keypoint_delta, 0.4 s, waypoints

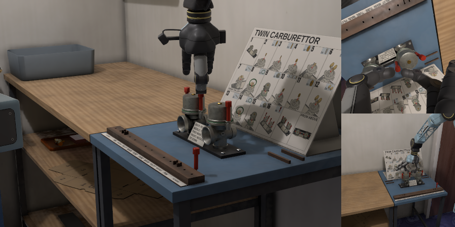R 68 292 1429, 0 99 13, -1 -13 99, 13, tips 0 -19 158, 30 125 157, 0 17 160, -30 124 157. Base. Camera 1232, -1 24 97, 100 3 0

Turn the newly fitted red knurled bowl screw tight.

R513500505497500502456501476t500500500i500499500m500501500r500499500 B500500500
